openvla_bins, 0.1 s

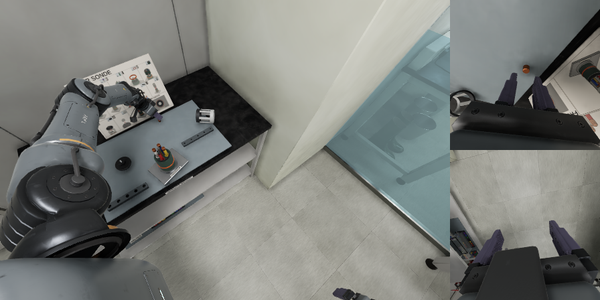R 414 523 605, 0 51 86, 58 70 -42, 94. L -379 -192 1031, 22 25 94, -77 -55 33, 32. Base. Head 55 59. Camera 1624, 0 -51 -86

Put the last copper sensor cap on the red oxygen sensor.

128 128 128 128 128 128 255 128 128 128 128 128 128 88 128 128 128 128 128
